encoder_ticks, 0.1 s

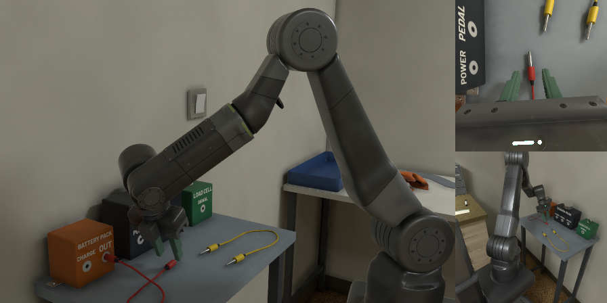R joints -30 41 86 -21 69 134, 532 119 41, -3 -41 -91, -100 6 0, 36. Torso joints 420. Camera 101 874 451, 36 -91 -21, -93 -37 2
1703,2509,3023,1807,2833,3573,36,420

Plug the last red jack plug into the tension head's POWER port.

1703,2531,3031,1803,2806,3584,36,420
